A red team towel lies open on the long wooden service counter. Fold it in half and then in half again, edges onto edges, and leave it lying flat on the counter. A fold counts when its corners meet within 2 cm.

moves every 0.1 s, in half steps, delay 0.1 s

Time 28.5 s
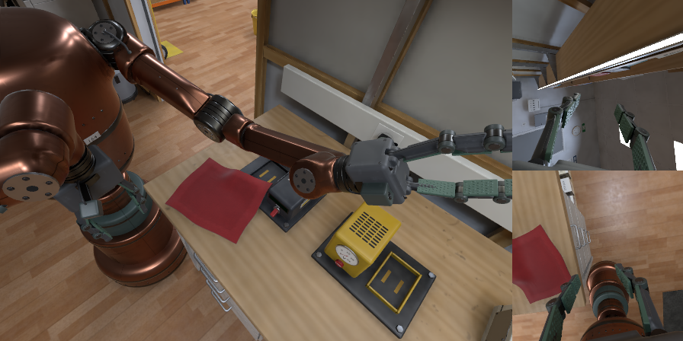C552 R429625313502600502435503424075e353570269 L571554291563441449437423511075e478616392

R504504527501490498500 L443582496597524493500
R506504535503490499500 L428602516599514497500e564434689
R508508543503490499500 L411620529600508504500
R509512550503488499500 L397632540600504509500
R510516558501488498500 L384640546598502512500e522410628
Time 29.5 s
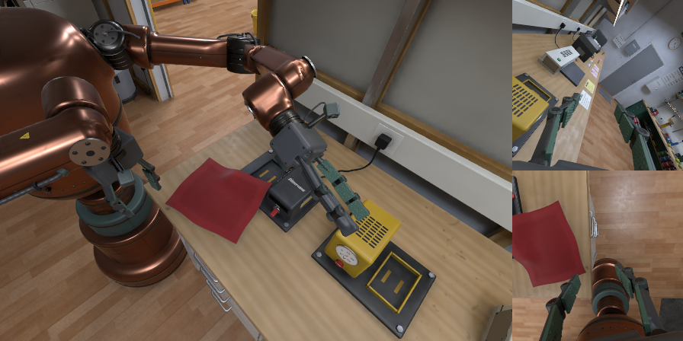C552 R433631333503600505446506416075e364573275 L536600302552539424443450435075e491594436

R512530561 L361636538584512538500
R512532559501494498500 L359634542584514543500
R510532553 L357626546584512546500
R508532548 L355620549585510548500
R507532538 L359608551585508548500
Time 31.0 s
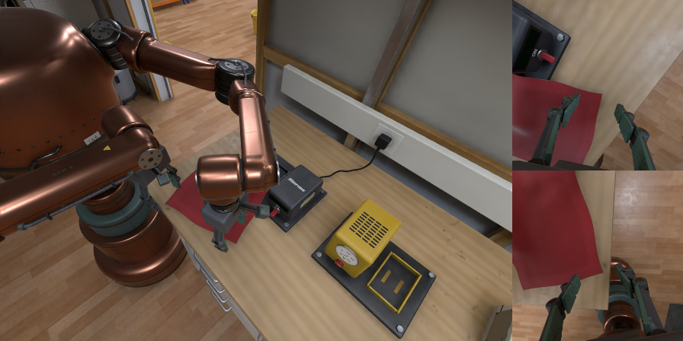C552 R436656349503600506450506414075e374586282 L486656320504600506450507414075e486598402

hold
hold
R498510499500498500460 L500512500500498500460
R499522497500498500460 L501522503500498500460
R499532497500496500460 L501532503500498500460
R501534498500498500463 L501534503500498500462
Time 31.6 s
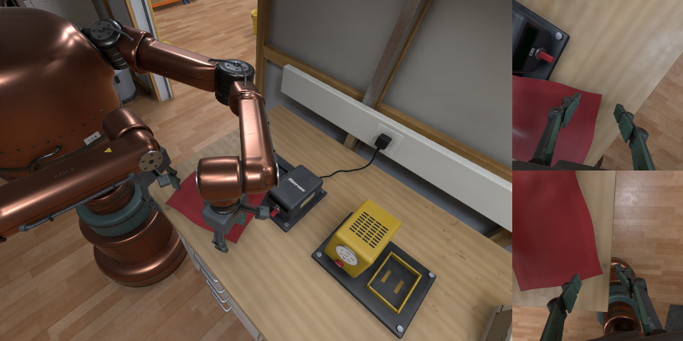C552 R436659348503600506450506413065e374588282 L486659320504600506450507413066e486600402

R500534500 L501534503
R500532500 L499532502
R500524500 L499524502
hold
hold
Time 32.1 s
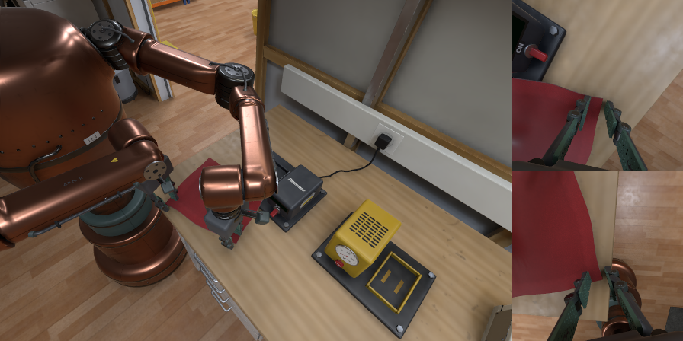C552 R437665348503600506451506413032e374591282 L486665320504600506451507413032e486602403

hold
L500504500
hold
R498504499500500500500
hold
R498506499500500500468 L500504500499500502468
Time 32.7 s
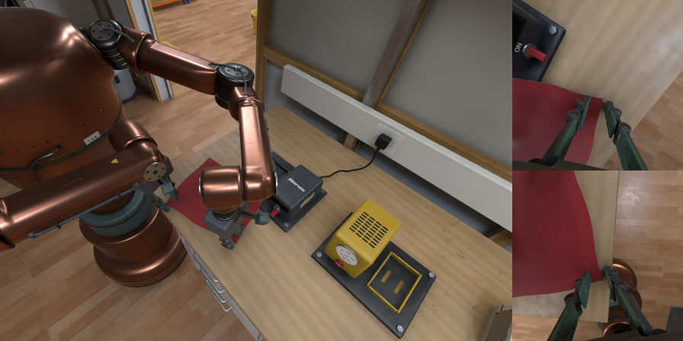C552 R437665348504600506451507413032e374591282 L486665320504600506451507413032e485602403

hold
hold
L498504499500500500500
hold
hold
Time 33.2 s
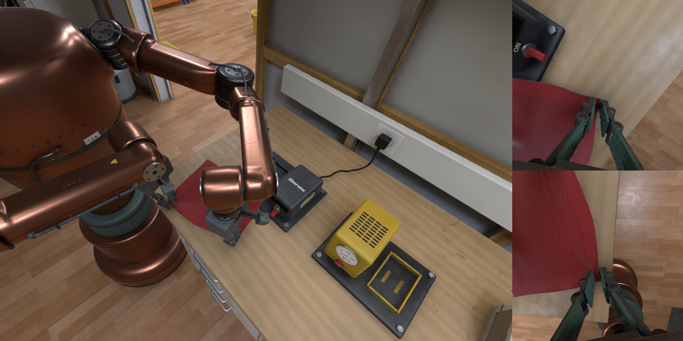C552 R437665348504600506451507413013e374592282 L486665320503600506451507413008e485602403

L501504503
hold
R499508497
R497504496 L502502501
R497498496 L500498500
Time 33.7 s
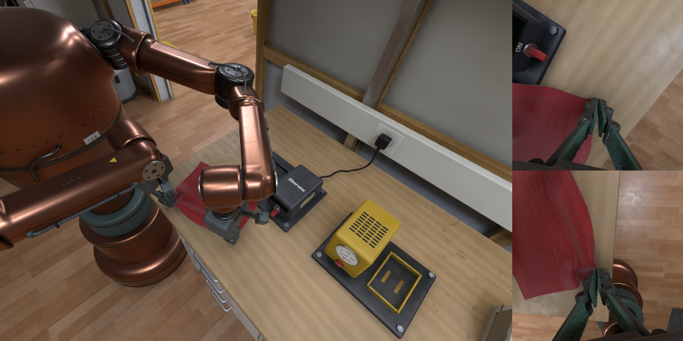C552 R437664349505600506451508413003e374591282 L486664320504600506451507413004e485602403

R493492492 L497490494
R490484485 L491484486
R480474473 L482476474
R473468462 L473470462
R463470450 L463470450
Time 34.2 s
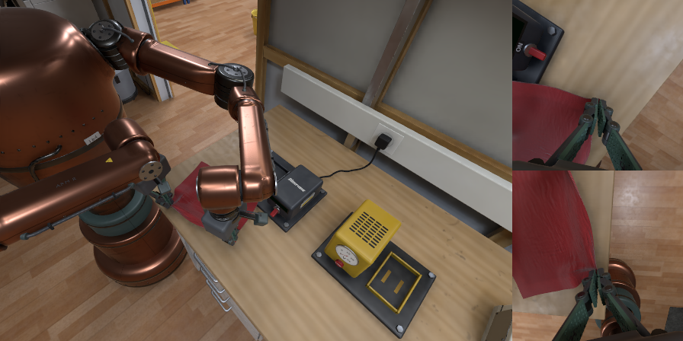C552 R435662346504600506451507413003e373590281 L485662318503600506451507413002e485601401

R454478443 L455478444
R448486440 L450484441
R446490441 L448490440
R452492449 L453490447
R463492459 L463492459
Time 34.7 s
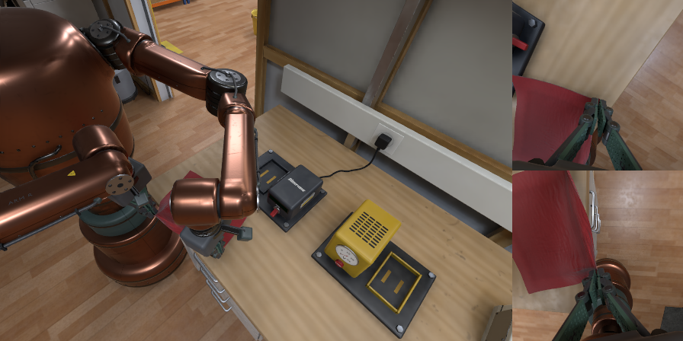C552 R426658335504600506451507413003e362587272 L476658307503600506451507413002e481599391

R475496475 L476496473
hold
L496500495
hold
R500500500
hold
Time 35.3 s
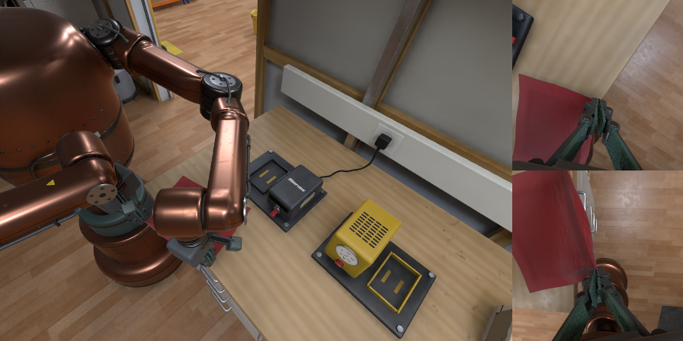C552 R422657331503600506451507413003e356587268 L472657303504600506451507413002e478598385

R501498503 L501498503
R502488508499500502500 L502488508499500502500
R507476517 L507476517496500503500
R515456535494500503500 L516456538494500503500
R522440555490498506500 L525440559490500506500
R531436578485498508500 L533438582486498509500
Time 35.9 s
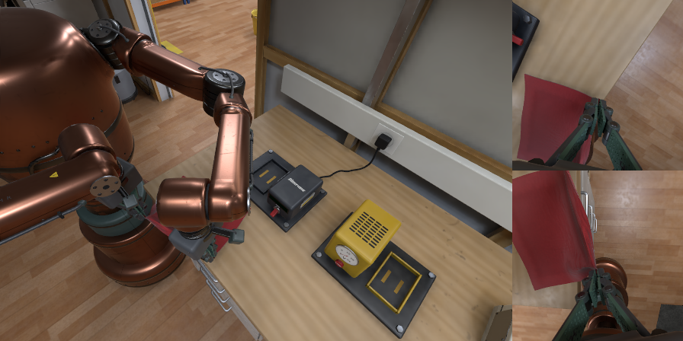C552 R424652335502600504451504413003e361583272 L474652307502600503451504413002e481597391

R537444595484498509500 L540444599484498509500
R541468604481498510500 L545468611483498511500
R544494608481498510500 L546492616483498511500
R541520604481498510500 L544518612483498511500
R539538596483498507500 L541538604484498509500
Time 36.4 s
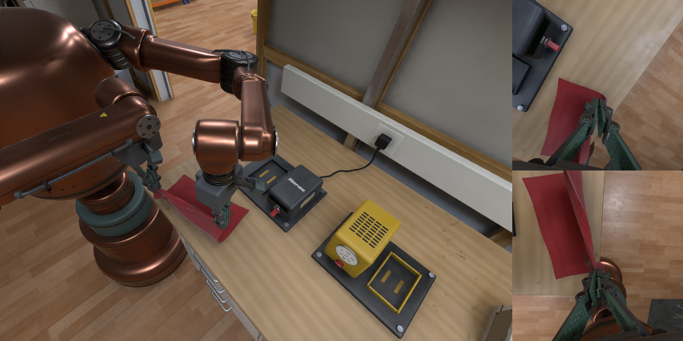C552 R432646354494599492452490413003e382576291 L483646327496600491452491413002e490597418

R532550583485498506500 L536550590486500509500
R526556569 L529556573490500506500
R520556552495500502500 L521556554
R514552537 L515550540
R510540524 L510540528
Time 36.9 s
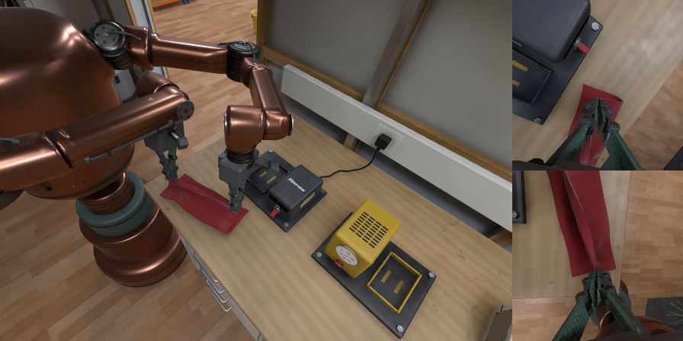C552 R438656366491598485453482413003e392579306 L488656340492599485453483413002e491601435

R506528515 L505526516
R502514508 L502514508
L501506503
hold
hold
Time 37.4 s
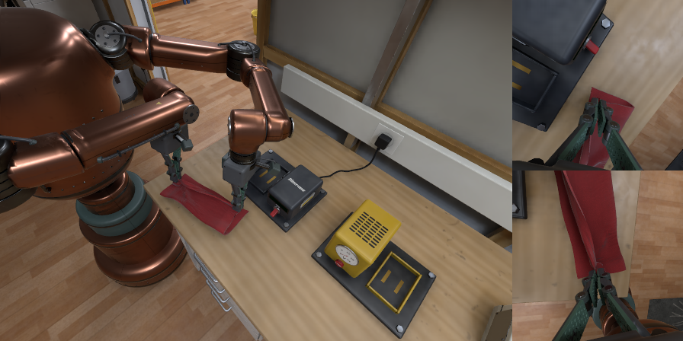C552 R439660369492598485453483413003e394582309 L489660343492599485453483413002e490603440

hold
R500496504500502500500 L499496502499502502500
R502494508500506500500 L501494503499506502500
R508490515500510500500 L506490506500510500500
R511490522500514500500 L507490508500514500500
R514494528500512500500 L509494509500514500500
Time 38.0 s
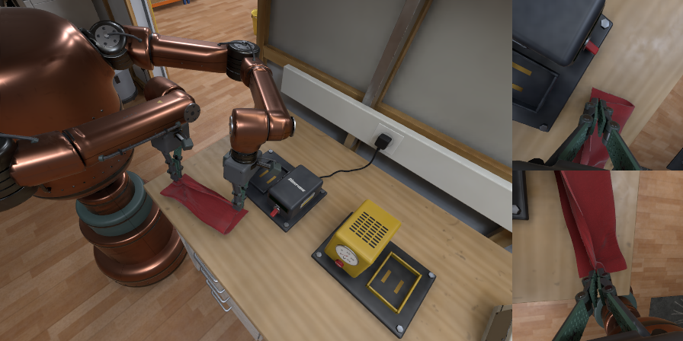C552 R439659370491598485450483415003e394582310 L490659344491598485451483415002e490603440

R514502528500510500500 L509502509
R512506525 L507506508500506500500
R508508518 L505508507
R505506512 L504506505
R502504505
